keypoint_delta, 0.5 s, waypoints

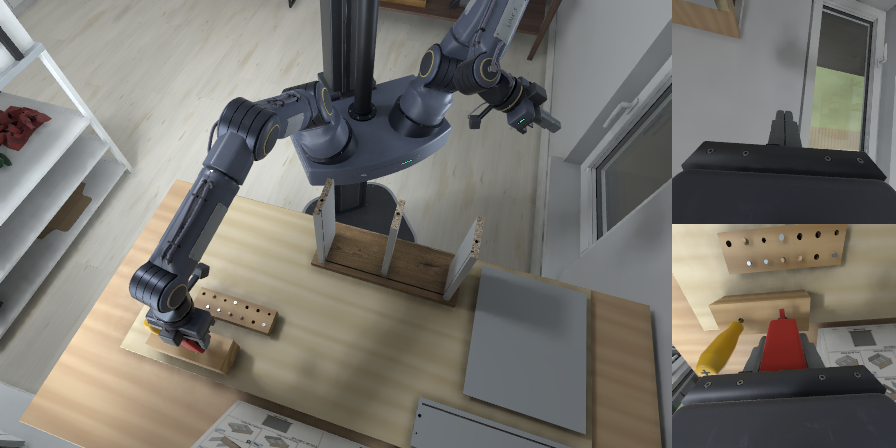R -310 823 209, -5 99 -13, 96 1 -29, 42. L 464 634 619, 86 49 -15, 14 4 99, 0. Base. Camera 988, -1 86 51, 100 2 0

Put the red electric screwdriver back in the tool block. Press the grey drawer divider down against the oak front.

R500501501480501505524500491 L500500500501500504499500494 B500500500
